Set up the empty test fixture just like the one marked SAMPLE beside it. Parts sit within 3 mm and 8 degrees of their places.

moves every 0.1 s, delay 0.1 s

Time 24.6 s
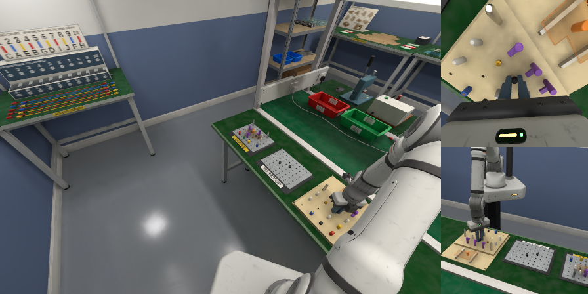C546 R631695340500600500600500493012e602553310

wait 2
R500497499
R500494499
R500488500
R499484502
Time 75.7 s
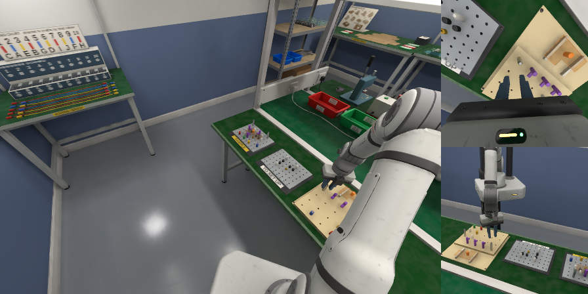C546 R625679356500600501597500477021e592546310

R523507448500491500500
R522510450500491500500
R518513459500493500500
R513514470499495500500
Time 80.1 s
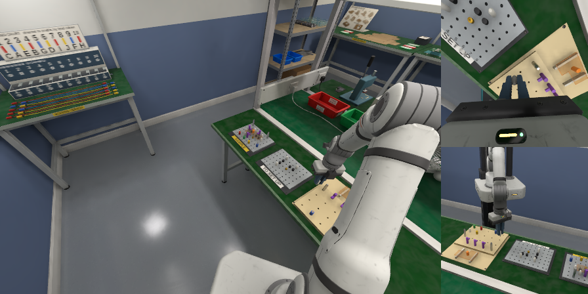C546 R610676371500600500600500497011e580548319

R469502549
R468503549
R468508549501499501500
R469511548501498500500
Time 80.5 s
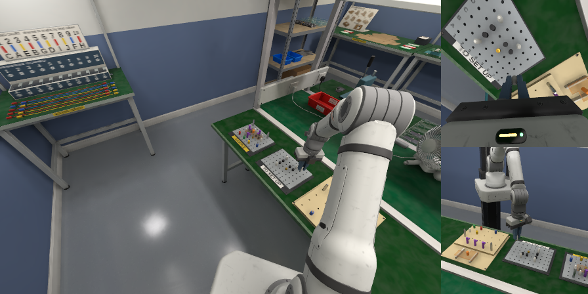C546 R597677391500600499600500499011e573556329

R470516547501498500500
R470518546
R475520538500499500500
R482519529
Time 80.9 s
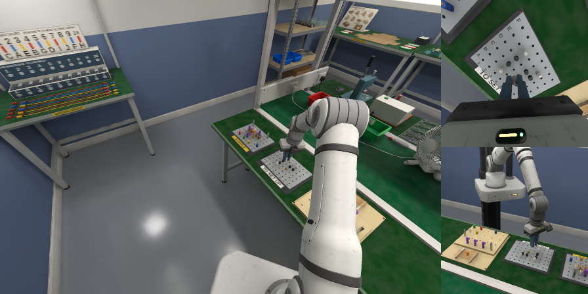C546 R585683410500600500600500501011e567569339

R490516516
R496512507
R499508502
R499504500
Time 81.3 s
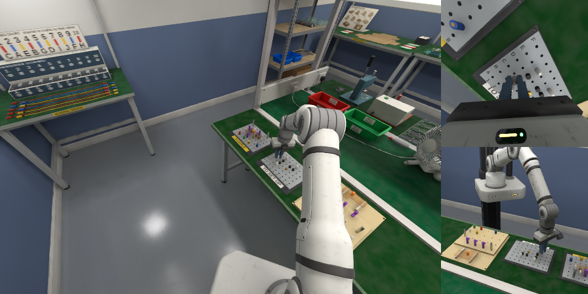C546 R581689416500600499600500501011e565576343

hold
R500500499
hold
hold
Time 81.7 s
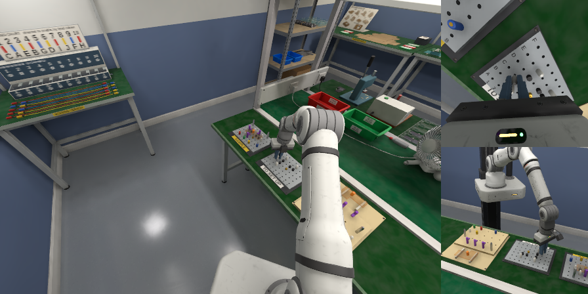C546 R581690416500600500600500502011e565576343

hold
R500501499
R500503499
R500505499
R500505500
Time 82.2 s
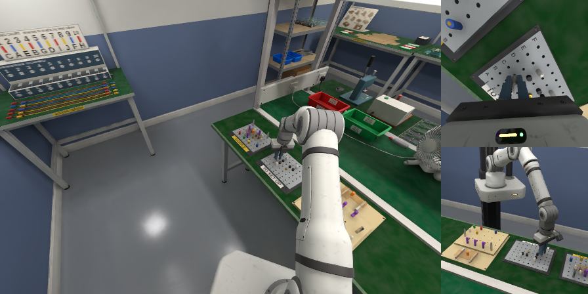C546 R581691415500600500600500502011e566577343

R500505500
R500505500
R500505500
R500504500
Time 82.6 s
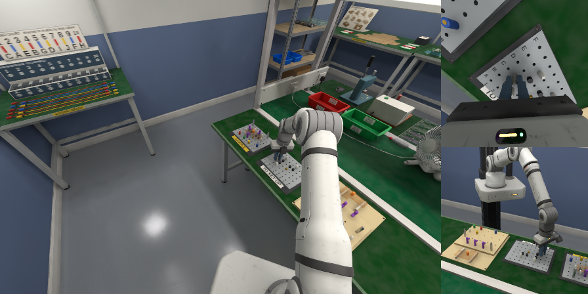C546 R581693415500600500600500502011e566578344

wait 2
R500500499
hold
R500500499500500500510
R500500500500500500505
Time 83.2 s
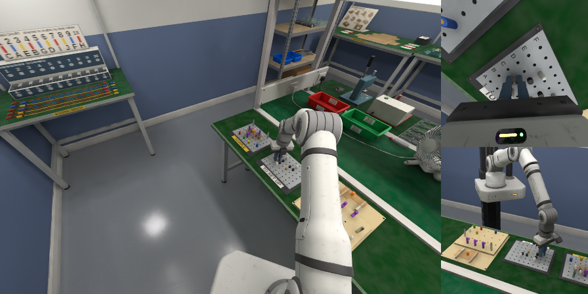C546 R581694415500600500600500502015e566578344

hold
hold
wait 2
R500497499
R500493499
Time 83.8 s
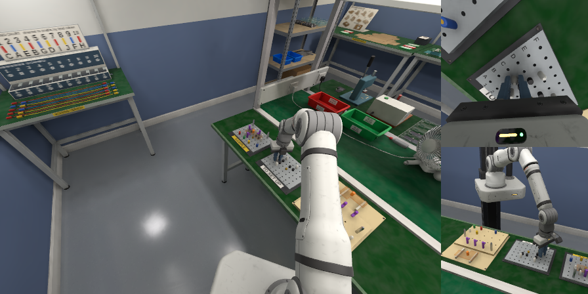C546 R581694415500600500600500502016e566578344

R500486500
R500481500
R501476498
R503473494
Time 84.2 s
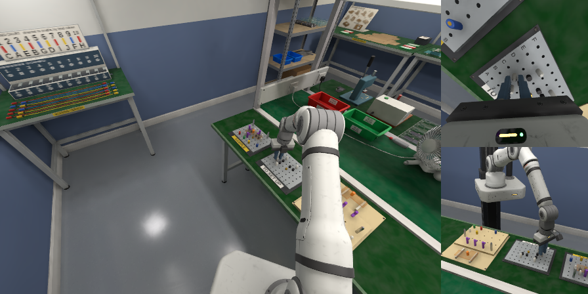C546 R581688415500600500600500502016e565574342

R508470483
R514470473
R520472461
R523475454500500501505
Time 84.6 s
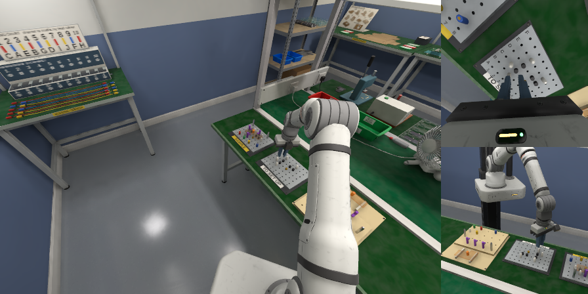C546 R585677408500600500600500502016e568560334

R524480450
R525485450
R525492450
R525497450
